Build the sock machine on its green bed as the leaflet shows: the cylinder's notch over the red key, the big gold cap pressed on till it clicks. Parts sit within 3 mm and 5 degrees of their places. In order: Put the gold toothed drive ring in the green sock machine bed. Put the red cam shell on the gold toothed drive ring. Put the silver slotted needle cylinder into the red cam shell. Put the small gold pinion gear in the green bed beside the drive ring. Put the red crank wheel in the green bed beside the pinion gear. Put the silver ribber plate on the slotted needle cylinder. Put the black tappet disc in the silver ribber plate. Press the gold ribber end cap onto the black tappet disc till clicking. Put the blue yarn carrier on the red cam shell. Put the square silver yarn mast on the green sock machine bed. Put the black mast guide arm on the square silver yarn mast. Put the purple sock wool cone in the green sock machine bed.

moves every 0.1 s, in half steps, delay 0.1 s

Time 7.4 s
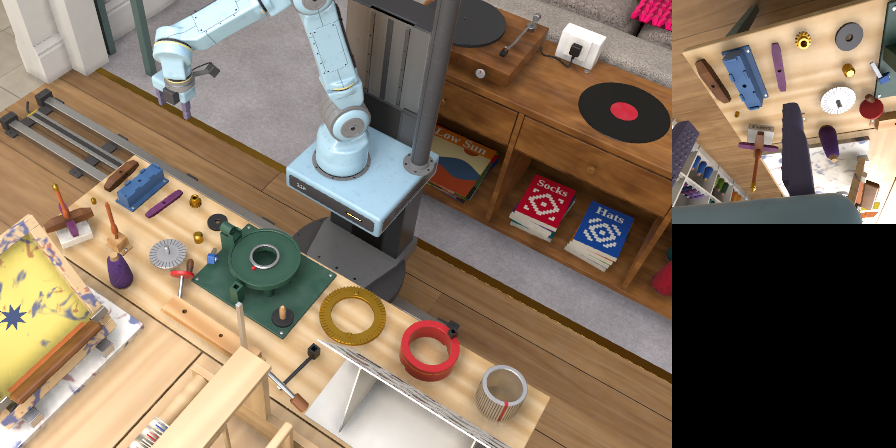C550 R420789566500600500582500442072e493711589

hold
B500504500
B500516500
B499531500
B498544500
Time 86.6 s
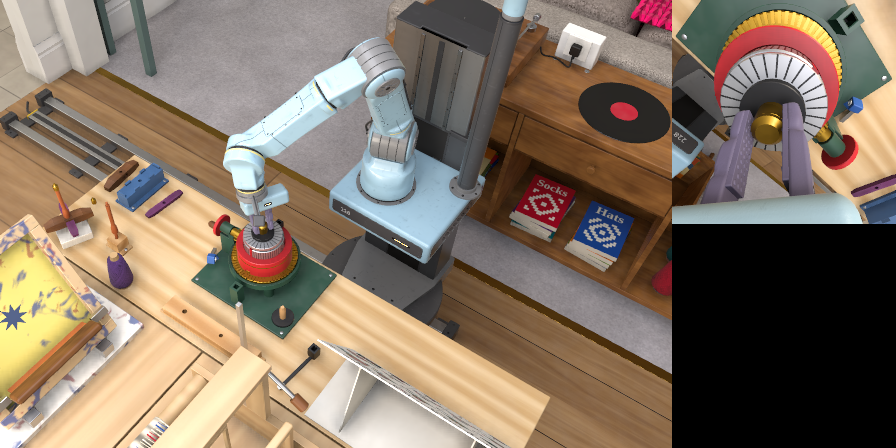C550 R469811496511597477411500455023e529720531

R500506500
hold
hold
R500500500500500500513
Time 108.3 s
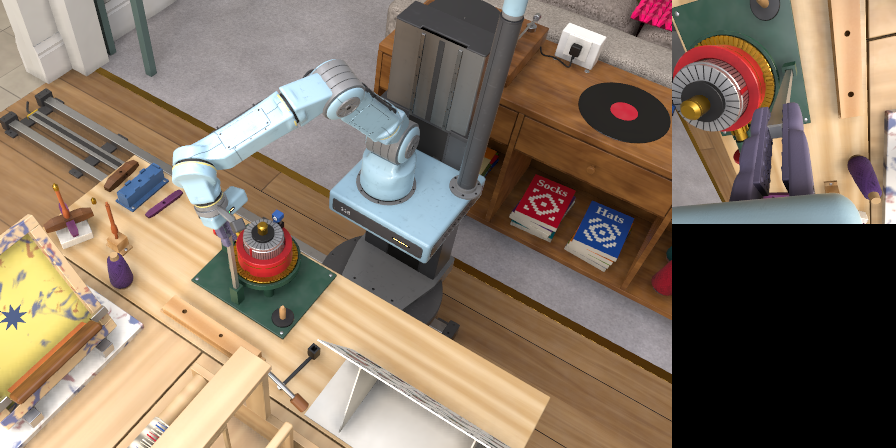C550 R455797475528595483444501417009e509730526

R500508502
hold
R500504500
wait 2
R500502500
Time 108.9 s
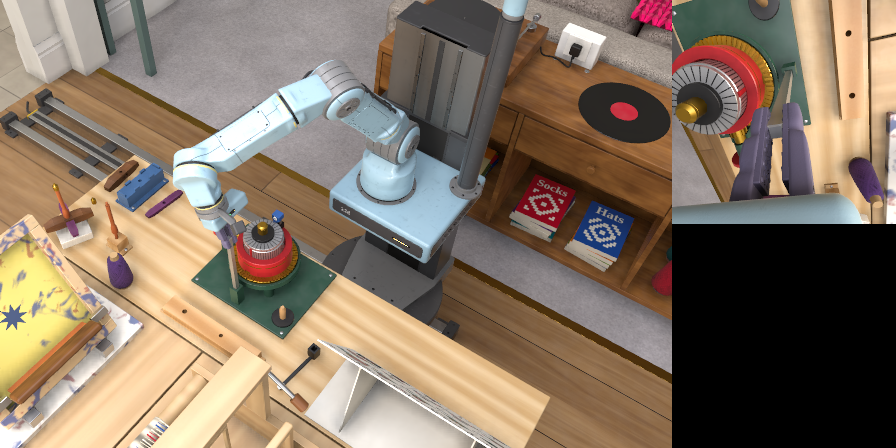C550 R455798475528595482444501417009e509730525

R500502500500500500513
hold
hold
hold
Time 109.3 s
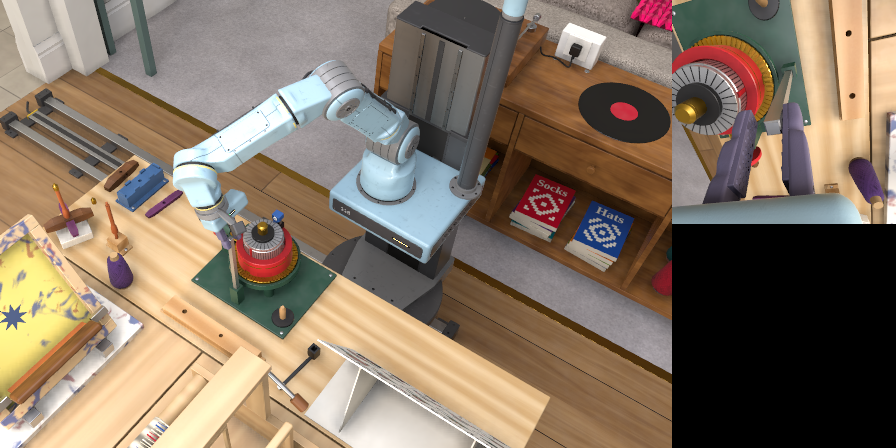C550 R455798475528595482444501417022e509730525

R498498500
R494488498
R490476498
R486466502
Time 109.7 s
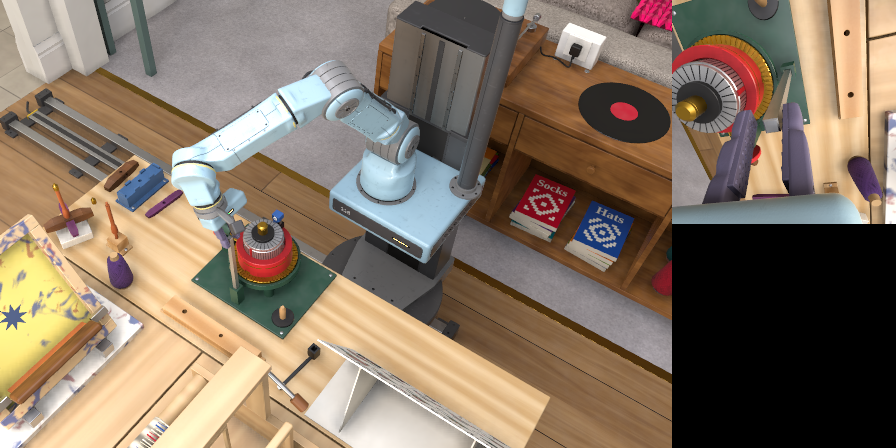C550 R455797475528595482444501417022e508731525

R488464504
R492476502
R498492500
hold
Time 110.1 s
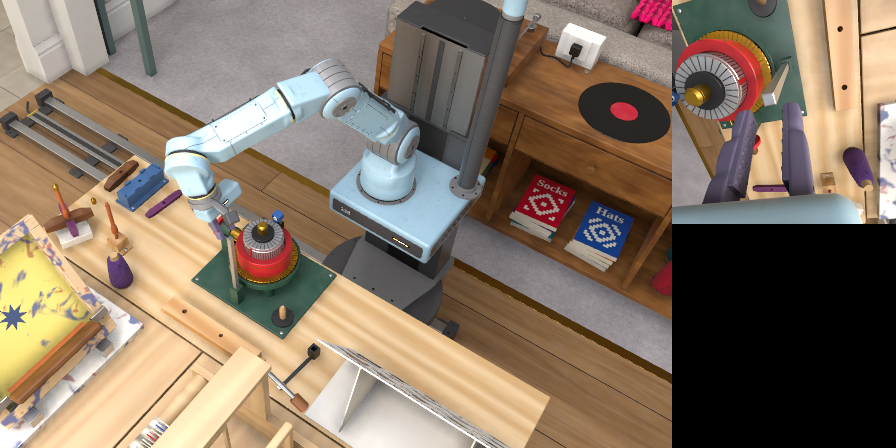C550 R452791475527595482444501417022e507731526

hold
R520496489498482506504
R543494473496464512508
R565506460493452518500
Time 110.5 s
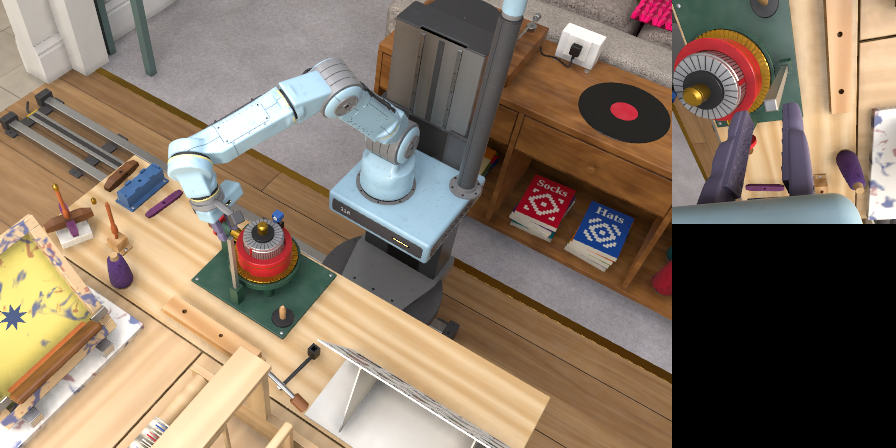C550 R455790474526595484452498412029e508730526

R577524452493442520504
R588536447495438522500
R590546445497438520503
R590556445497438518500
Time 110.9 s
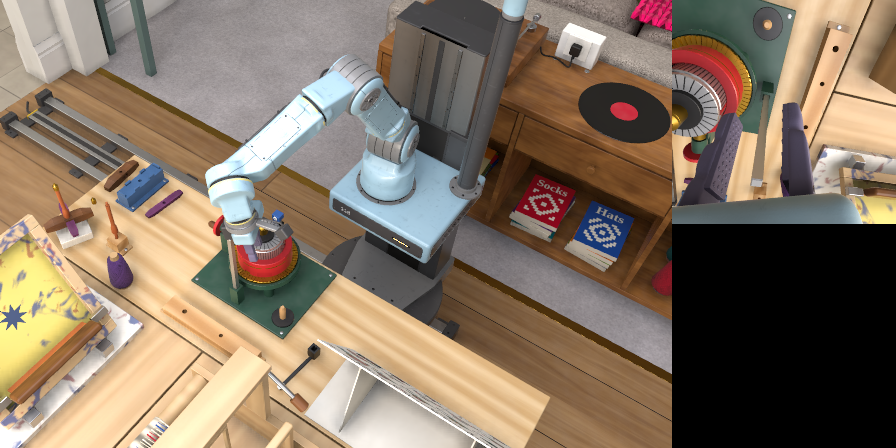C550 R472796463518598489494490401036e518726525

R586566447499440518503
R584572448500442516500
R580576450502446514500
R573582454502450512500
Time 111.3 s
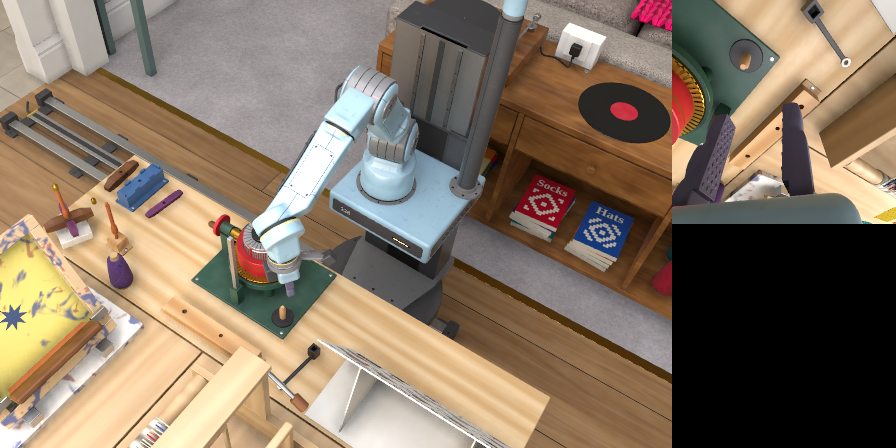C550 R491811452509599494539491408040e525728519

R569590456504450512500
R561596464504454510500
R553598470504460508500
R537582479502472506500
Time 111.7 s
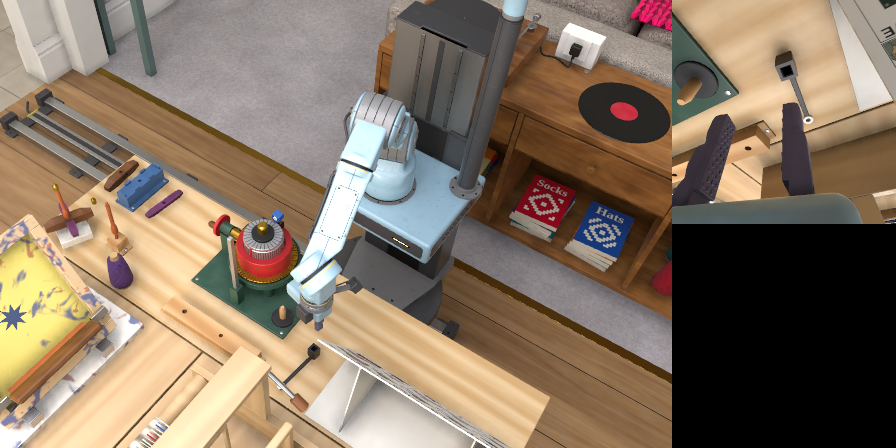C550 R505831443502600499569498428040e530735509

R520558487502482504500
R508530494500492502500
hold
hold
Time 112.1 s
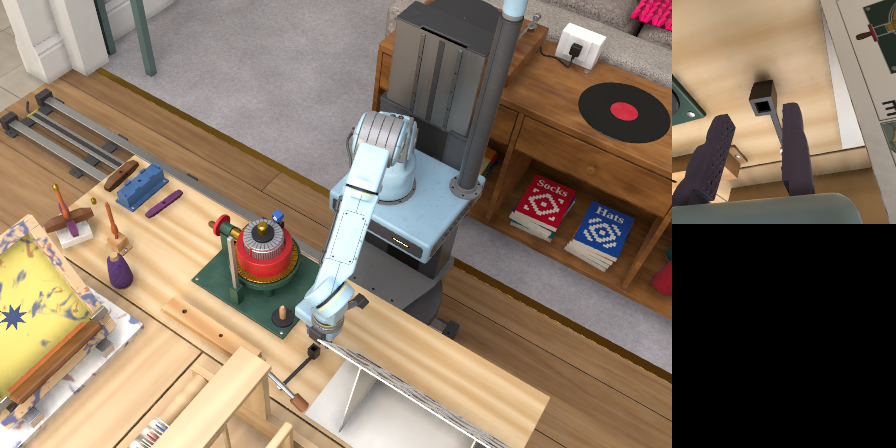C550 R509841441500600500577500436040e531741502

hold
R488516498
R478532495500502500500
R478540495
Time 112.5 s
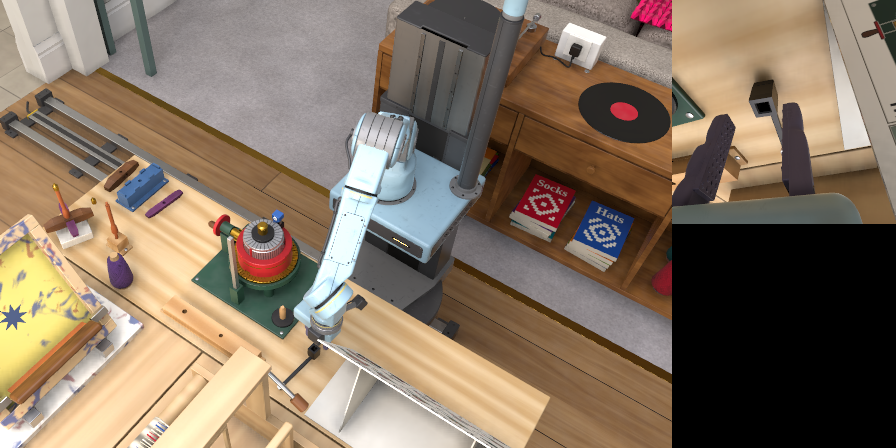C550 R507844440500600500577500436040e530743500

R488538498
R494532502
R496524504
R496512504
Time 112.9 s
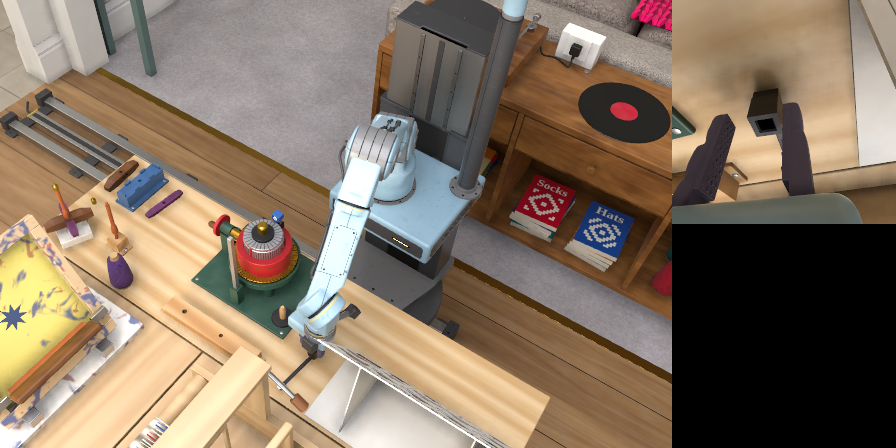C550 R505851440500600500576500436040e528747498

R498504500
hold
R500500500500500500460
hold
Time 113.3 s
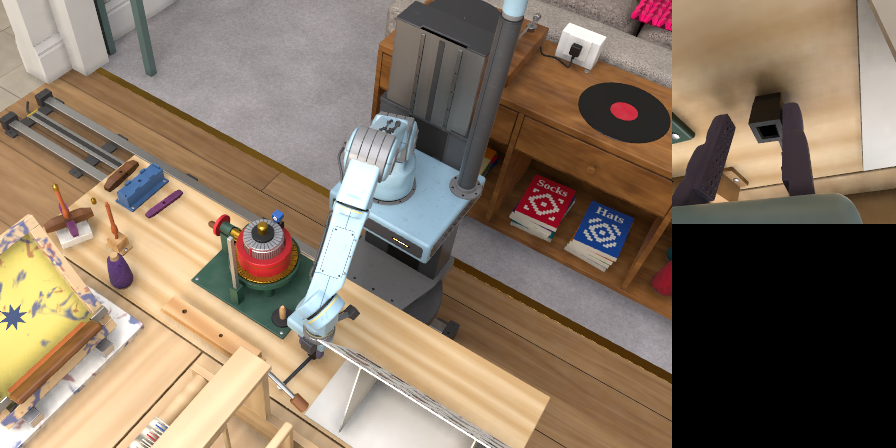C550 R505852440500600500576500435040e528748497

hold
hold
hold
hold
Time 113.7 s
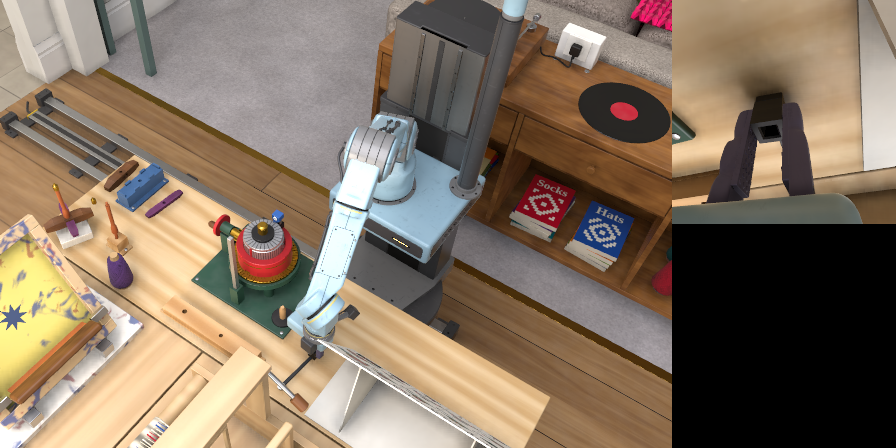C550 R505852440500600500576500435020e527748498

hold
hold
R500482500
R504464504500498500500
R517454521500488500500
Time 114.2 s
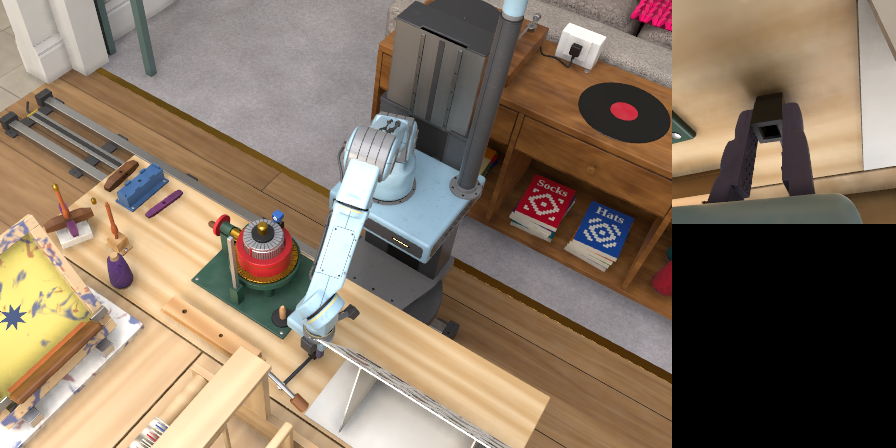C550 R505851440500600500576500435019e528747498

R531458543500478500500
R546470567500466500500
R558490582502460500500
R560514582502460500500
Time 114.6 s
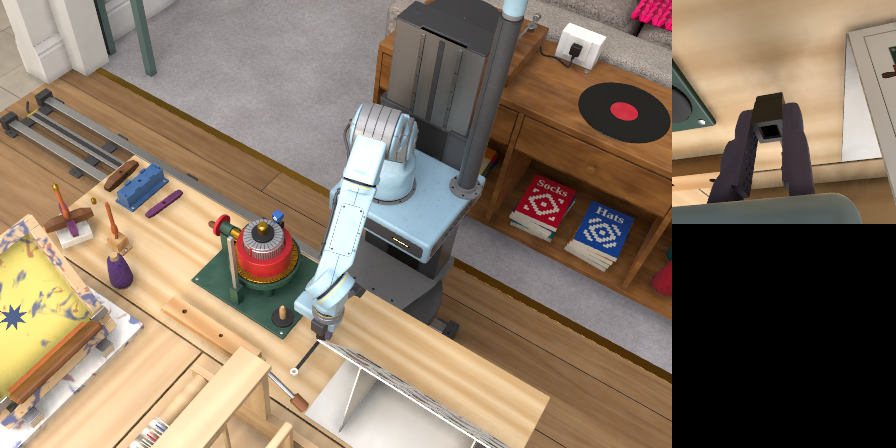C550 R511842449500600499586500449019e531737507

R556530576502462500500
R535536551502472500500
R519536527500484500500
R506530510
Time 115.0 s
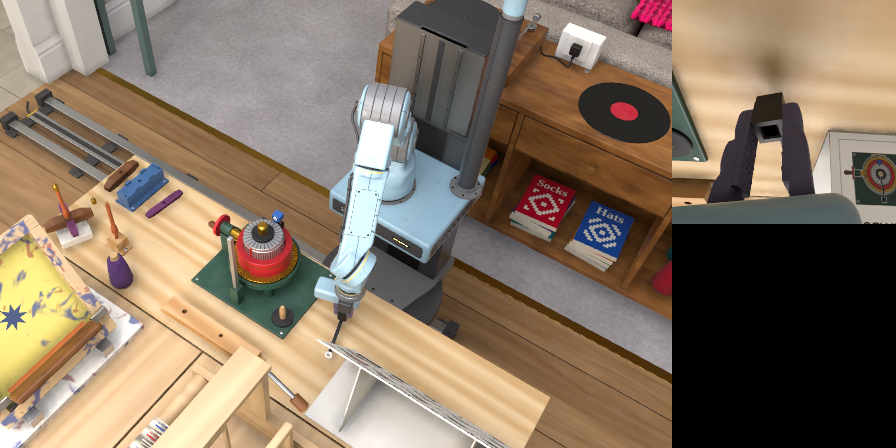C550 R522847464499600500596501473019e533731512

R502522504
hold
hold
R500502500
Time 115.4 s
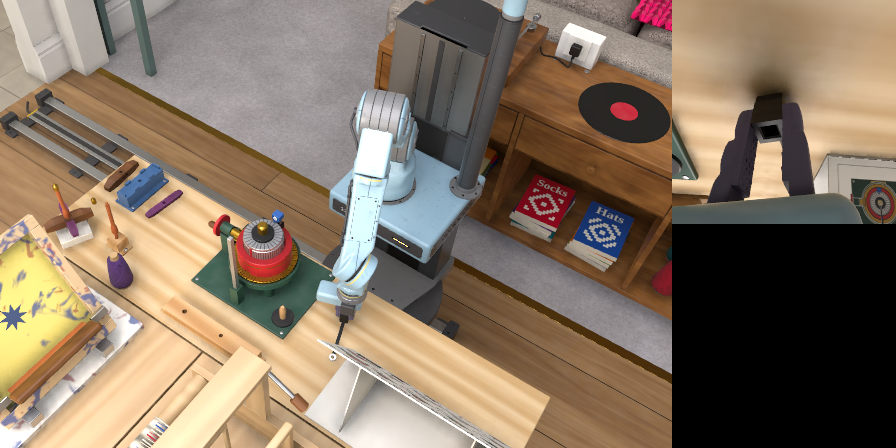C550 R523852466500600500597500476019e533733510

hold
R500502500500500500519
hold
hold
hold
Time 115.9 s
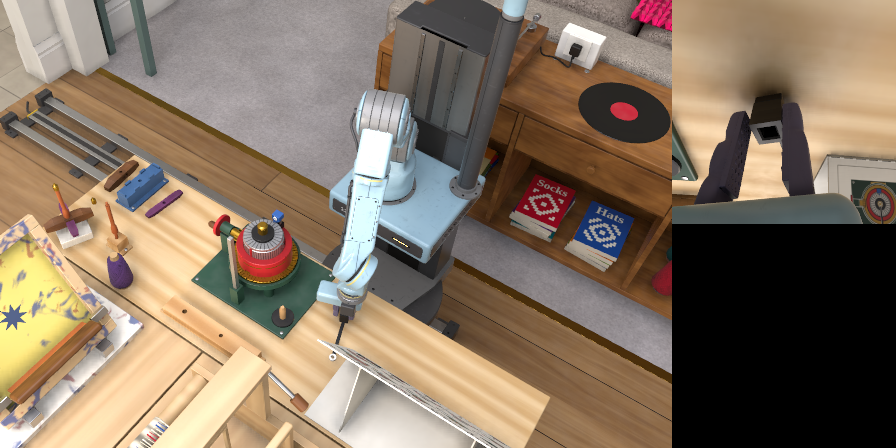C550 R523852466500600500597500476038e533733510

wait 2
R500498500
R502486498
R506472498
R506460498
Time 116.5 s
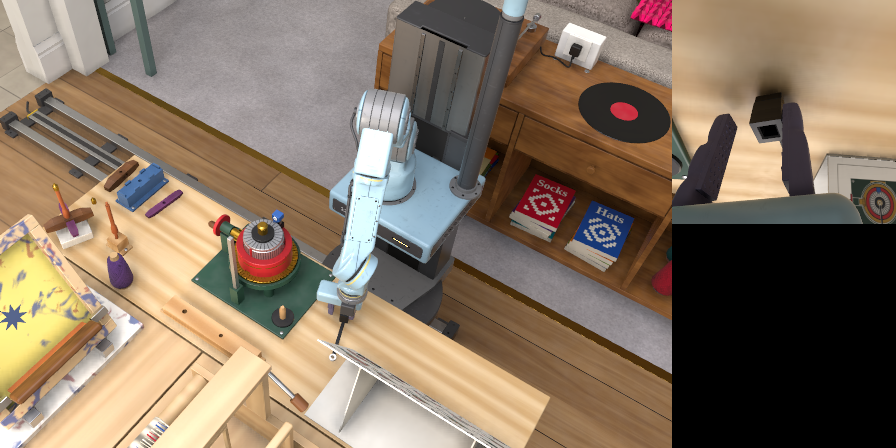C550 R523851466500600500597500475039e533733510

R504458498
R502472498
hold
hold
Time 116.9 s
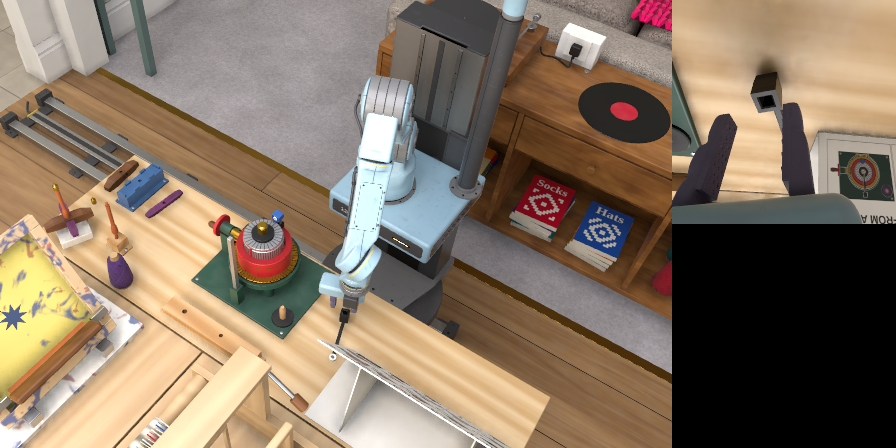C550 R524843466499600500597501475039e535729515

hold
R502498502506482512500
R504494504511464524500
R508494504515452532500
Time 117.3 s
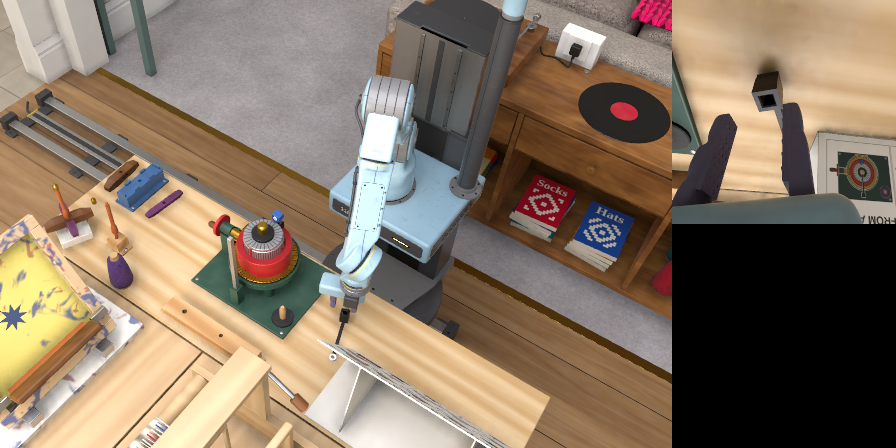C550 R524843466496600501598504480039e536729515

R506496504519448537500
R508498504525446537500
R508498504529448535500
R508500504533450535500
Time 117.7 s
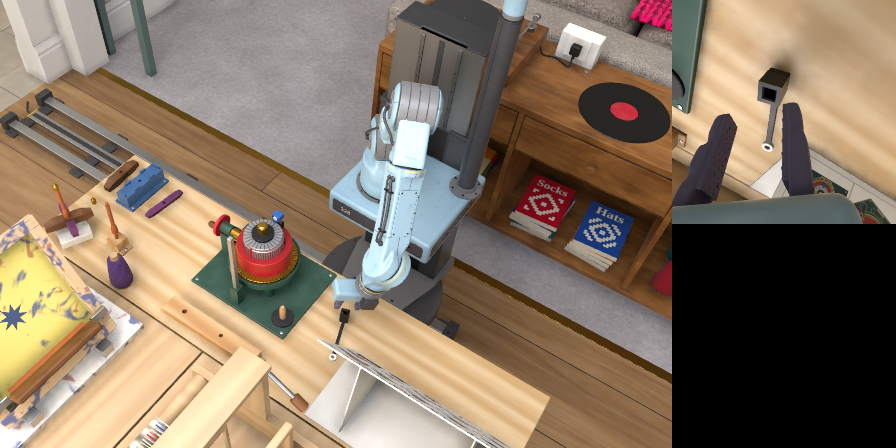C550 R526842467470595508594528520039e550730512

R508500504537450535500
R508502504541452533500
R508502504543456531503
R510502504547460529500
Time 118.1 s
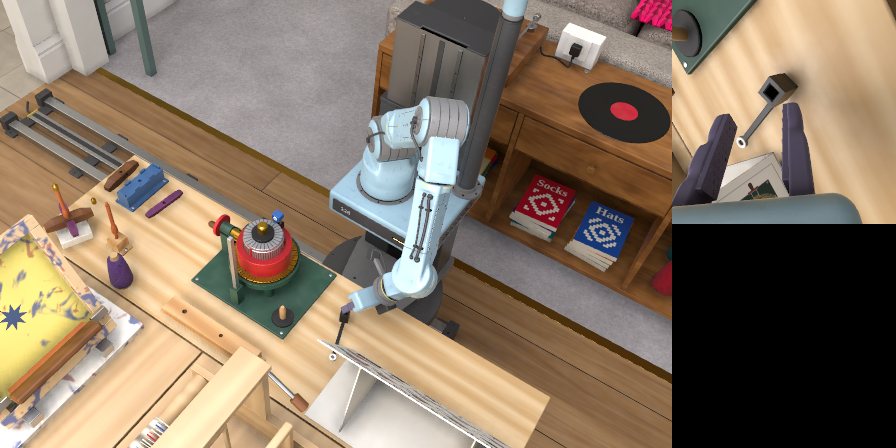C550 R527842468443580515570539560039e564736507

R508502506549462529500
R506504504551464530500e561550476
R506504504553468528500
R504504504549474525500
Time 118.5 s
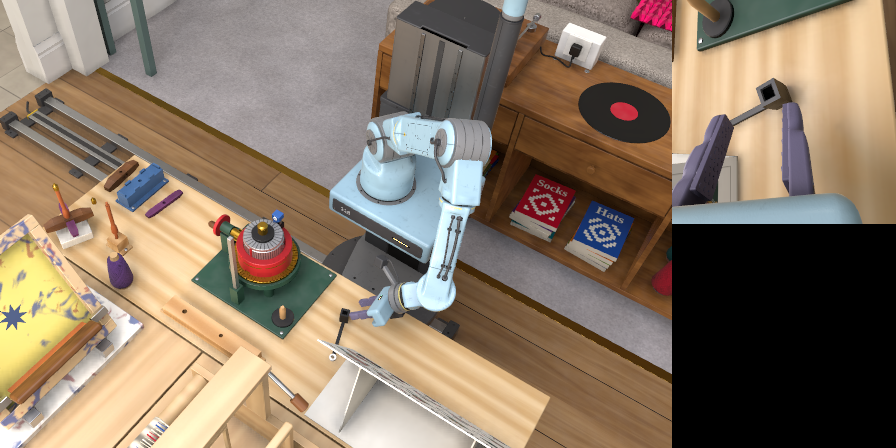C550 R529843469421558520540524588042e576745502

R500504504541480521500
R500504504526490513500
R500502502
hold
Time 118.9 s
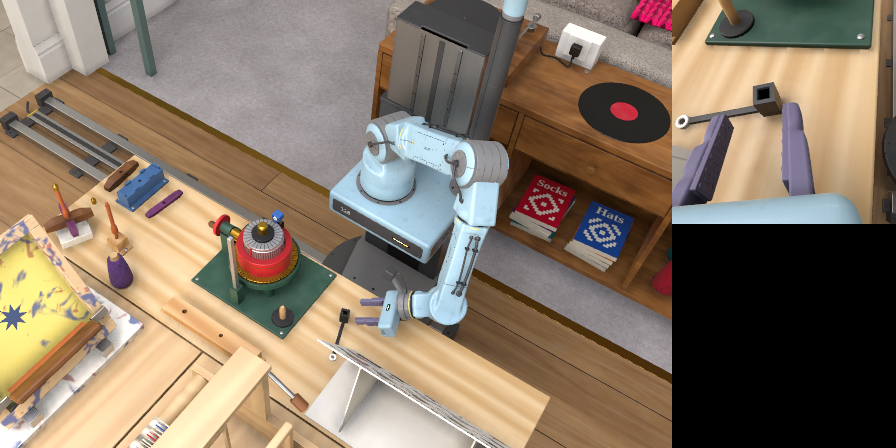C550 R529844469411539523525500597042e584754498

hold
R486516498
R472532497498498500500
R466534499
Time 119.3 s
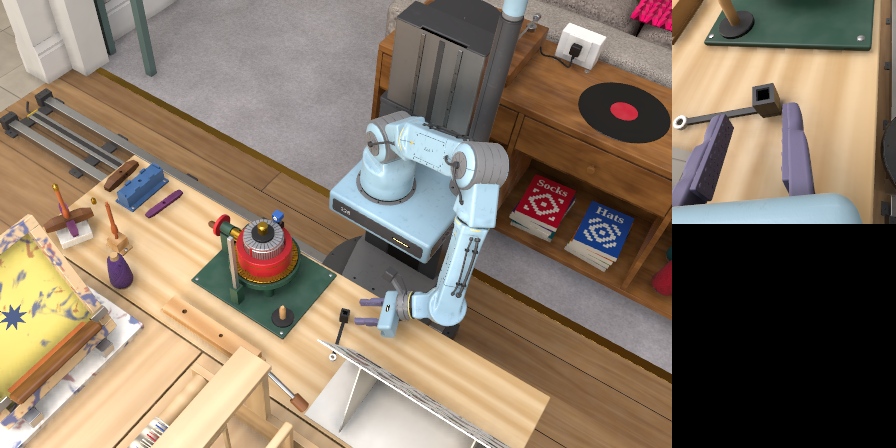C550 R528845469411539523525500597042e583755497

R468524503
R470516501
R476512501
R488506500
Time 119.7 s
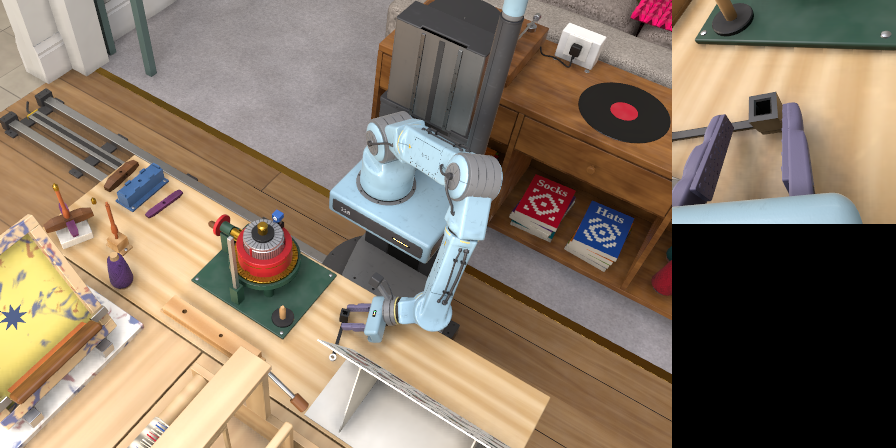C550 R521851469410539522524501597042e581759493

hold
hold
R500498500500500500460
R500500500500500500460
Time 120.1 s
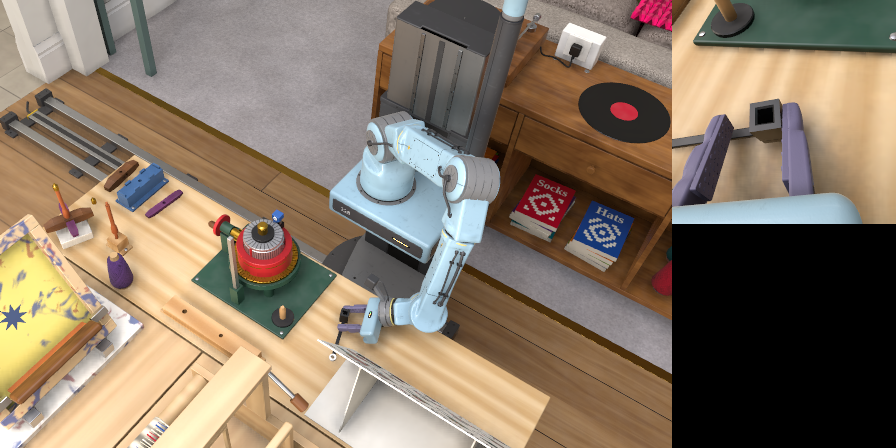C550 R519852469410539522524501597042e580760492

R500500500500500500461
hold
hold
hold
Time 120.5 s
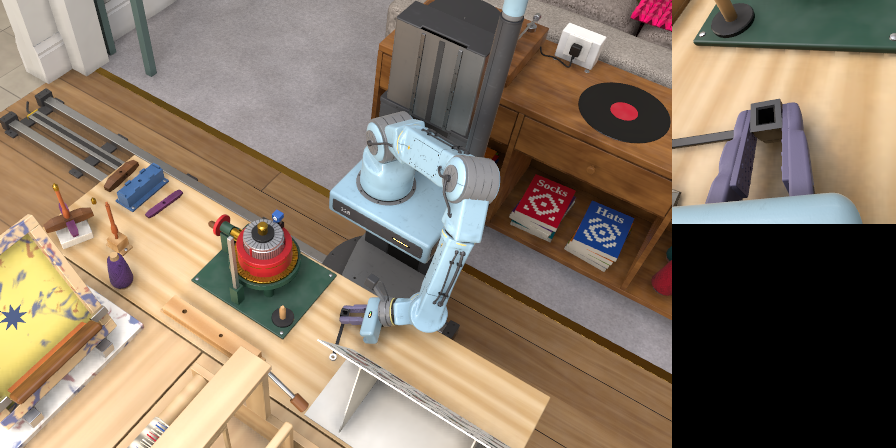C550 R519852469410539522524501597020e580760492

hold
hold
R498480500
R496456502496502502500
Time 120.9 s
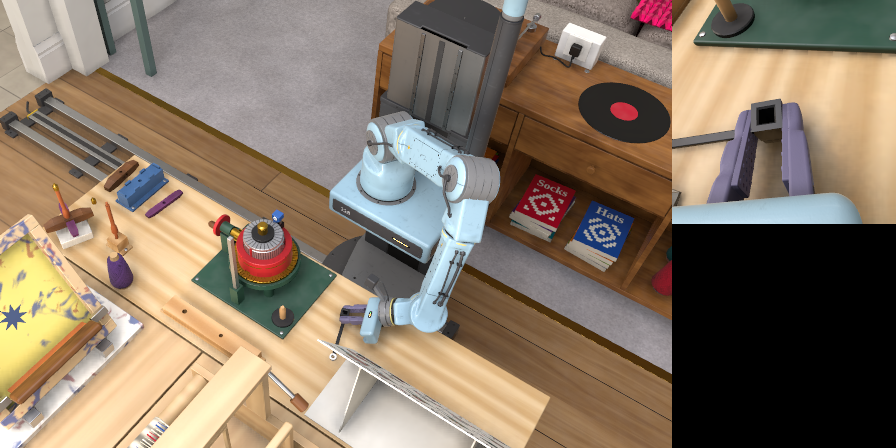C550 R519851469410539522524501597020e580760492

R486430504482510511500
R474414503467520521500
R464408503455526527500
R456412505449526531500
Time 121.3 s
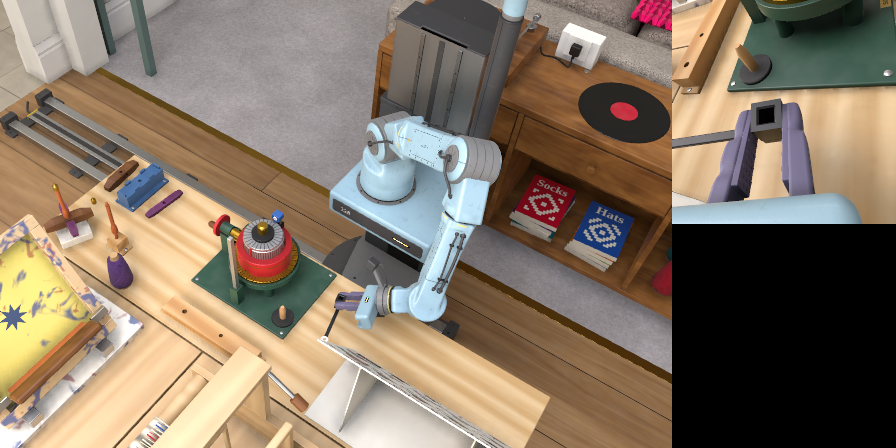C550 R515836470409534525533520592020e579752498

R452420505447526534500
R452428505447524536500
R450436505447522538500
R448440504447520538500
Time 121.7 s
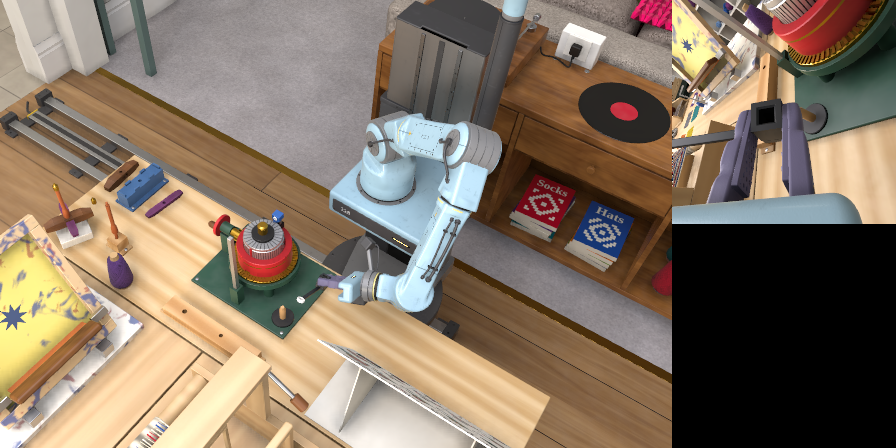C550 R505819471407522531538562569020e579746502

R448444504447518538500
R450448507447516538500
R450452505445512540500
R448454504445510542500
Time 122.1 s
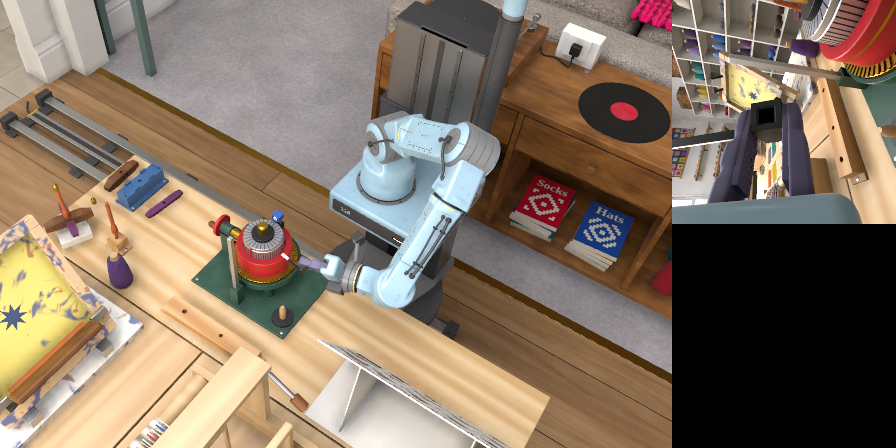C550 R494807472407510537522592532020e578747501

R448456504447510542500
R450458505447508542500
R450462505447504544500
R450464505449502545500
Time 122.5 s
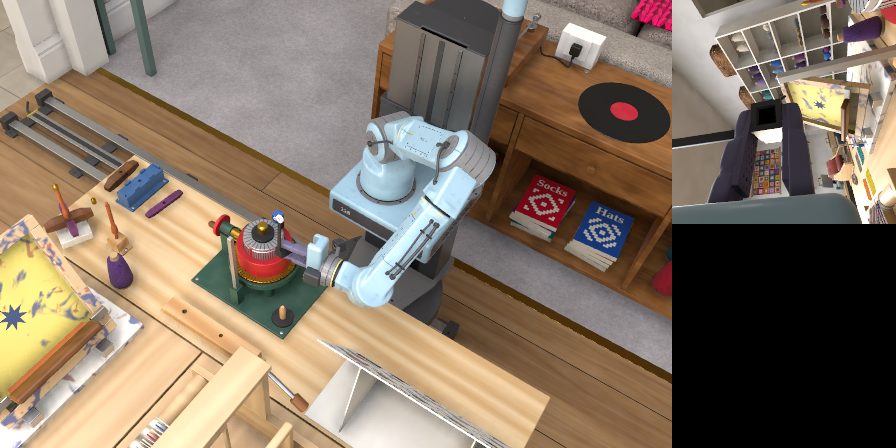C550 R482798473409497541493599491020e576750498

R450466505449502545500
R450468505449500545500
R450472505449496547500
R450474505451494547500
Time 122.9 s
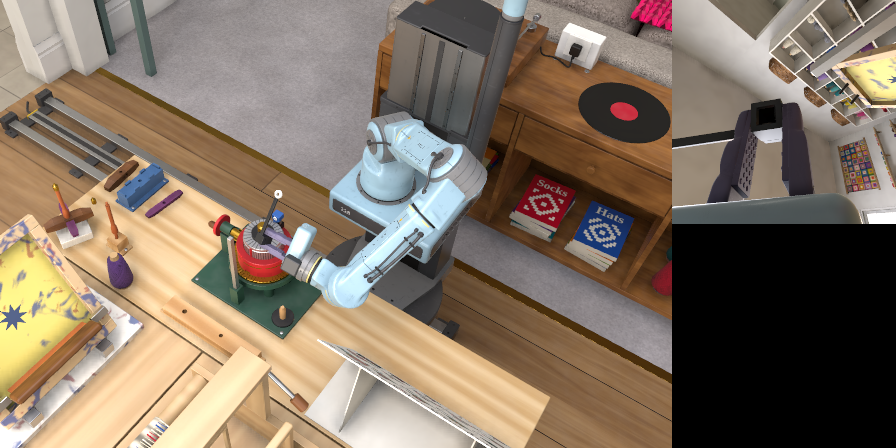C550 R471790474412484546462580454020e572755493

R452478503451492549500
R454482505451490547500
R454486503451488549500
R454490505455488549500
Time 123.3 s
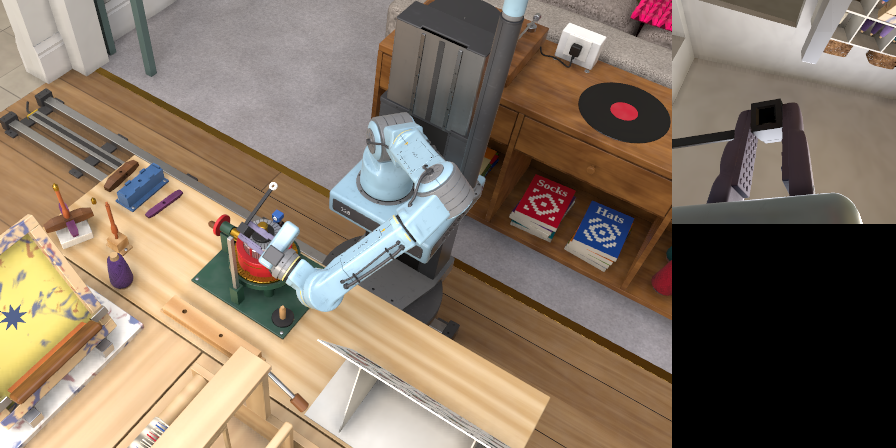C550 R461786475417472549444541428020e566762487

R460498503459486545500
R470504503467486535500
R484504502481492521500
hold
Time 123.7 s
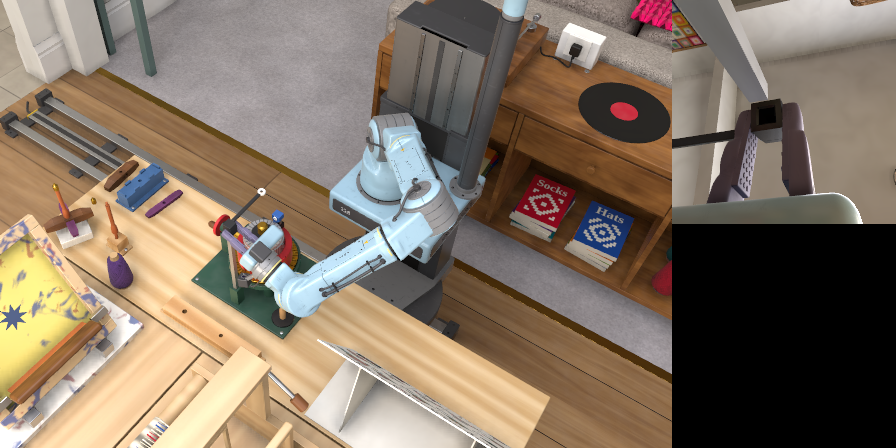C550 R453786475423463551444502417020e559770482

hold
hold
R502510500500500498500
R504520500
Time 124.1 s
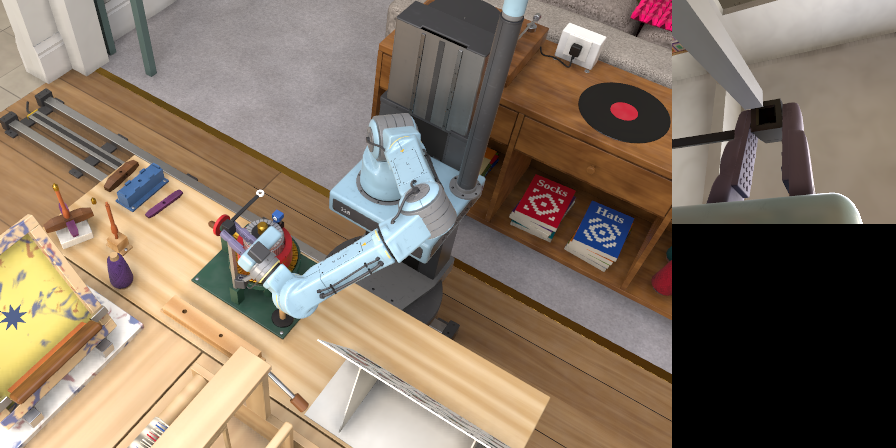C550 R453786475423462551445500417020e558772482

R502522500
R500520500
R498524500
R500528500
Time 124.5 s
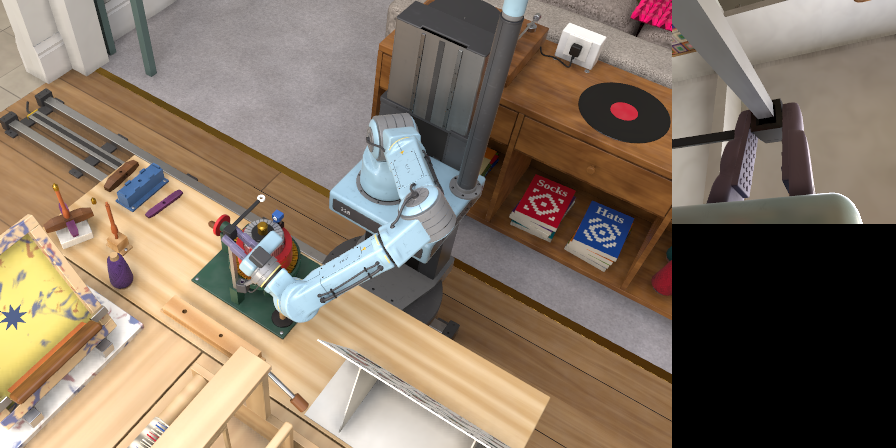C550 R453791475423462551445500417020e558774481

R500528500
R500522500
hold
R500504500
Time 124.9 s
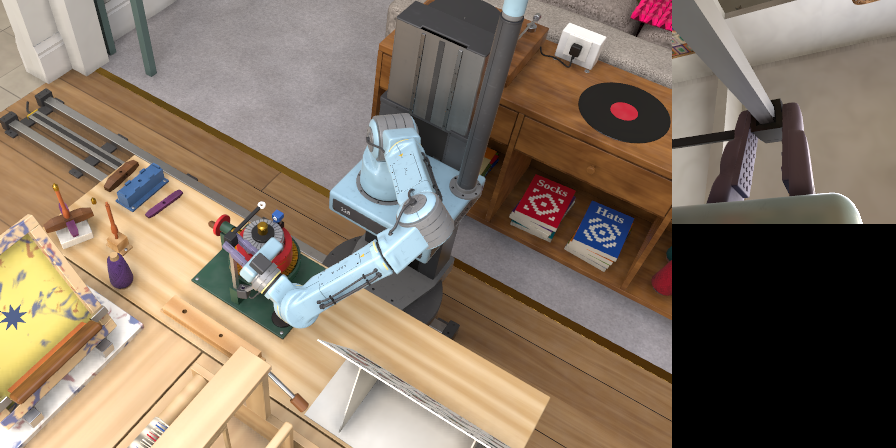C550 R453796475423463551445500417020e558777479

hold
hold
R498500496498500500510
R494502490498500500509
R494502488
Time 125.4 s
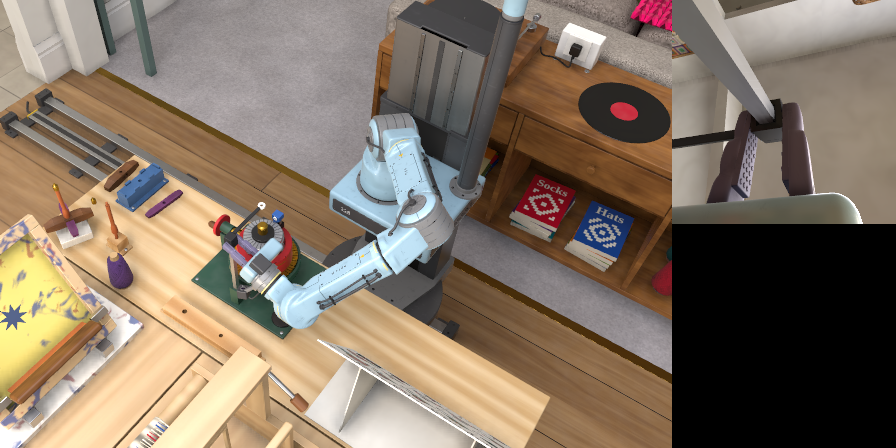C550 R453796475423463551445500417022e557778479

R494502488
R494502490498500500500
R494502490
hold
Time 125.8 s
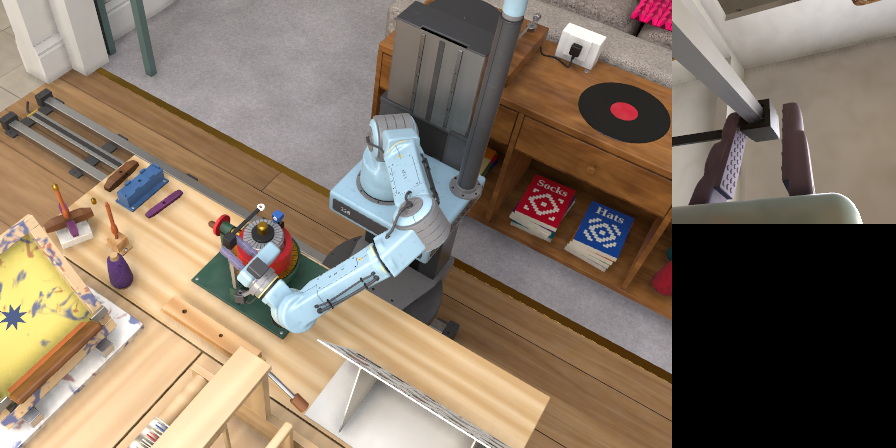C550 R452797472423463552444499417029e556779479

hold
R502500500
R502500502
R502500504
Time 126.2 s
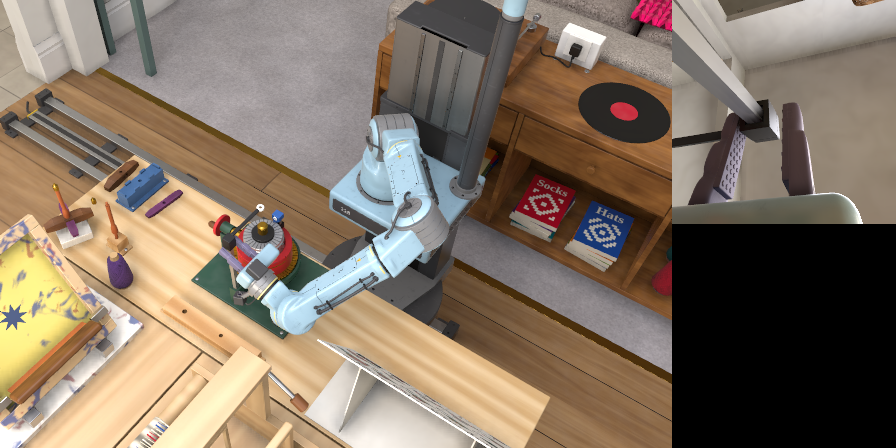C550 R451797472423463552444499417029e555779479

R502500504
R504500504
R504500504
R504500504
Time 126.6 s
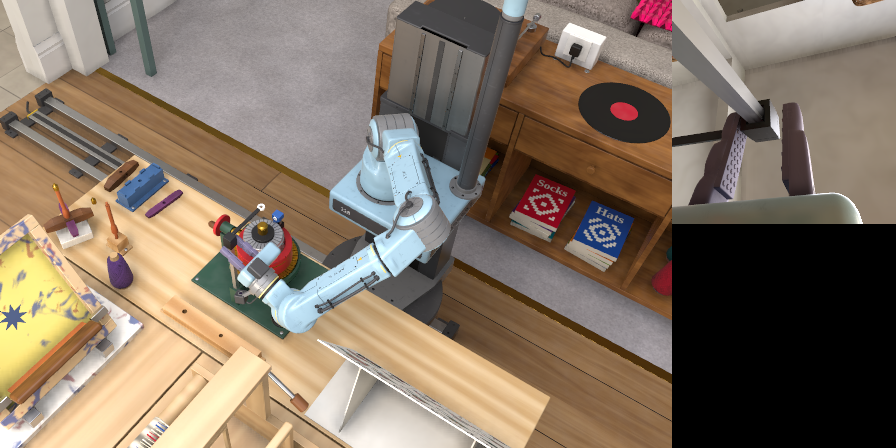C550 R452797473423463552445499417029e556779479

R502500504
R502500504
R502500504
hold
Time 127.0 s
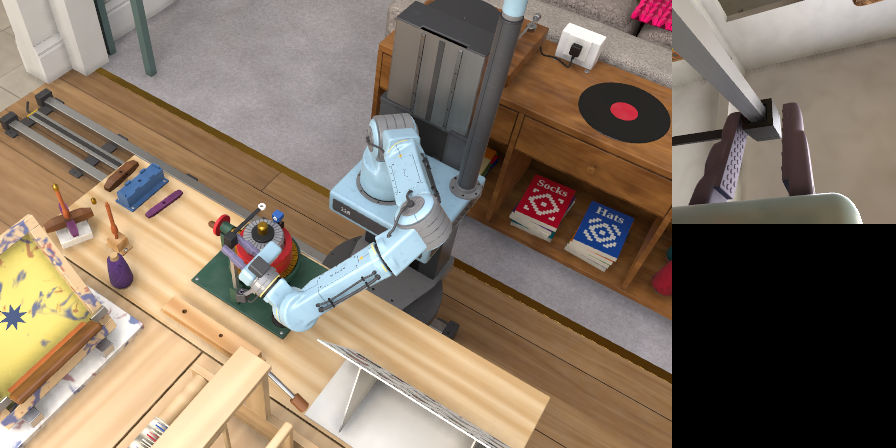C550 R453797474423463552445499417029e557778479

hold
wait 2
R500502500500500500510
hold
hold
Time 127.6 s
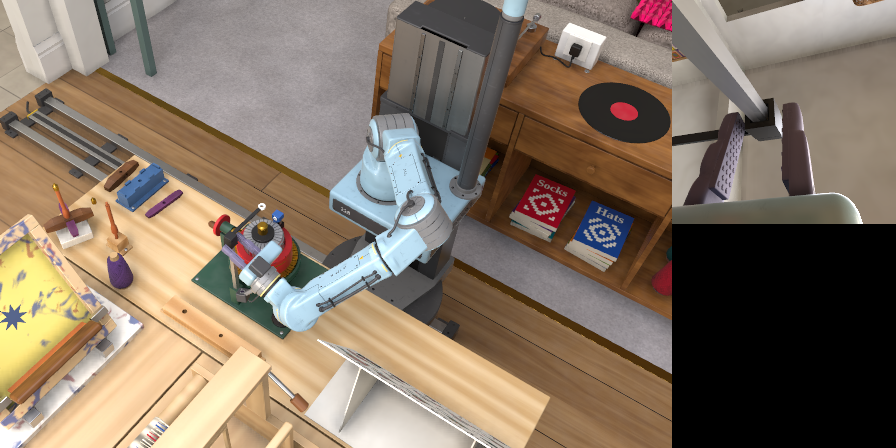C550 R453797474423463552445499417036e557778479

hold
R502500498
R510504488
R519510479
R527516475
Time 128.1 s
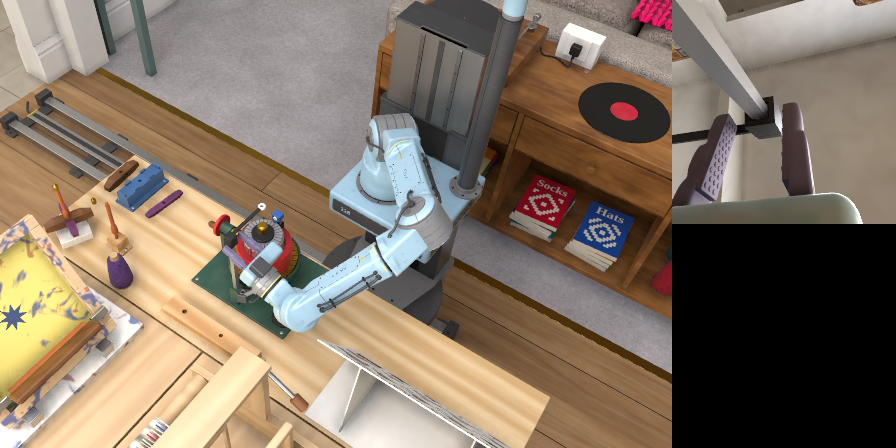C550 R454797473423463552445499417039e557779479

R529516475
R521510483
hold
hold
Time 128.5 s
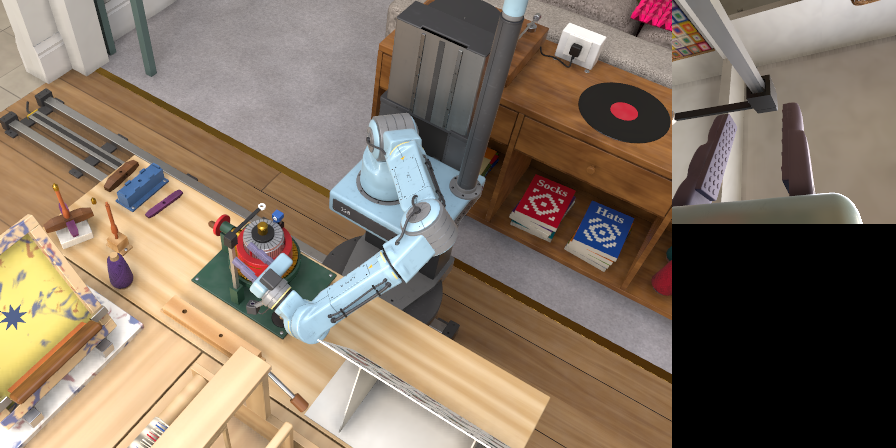C550 R459800468423463552445499417039e561782478

hold
hold
R500474500
R498444502
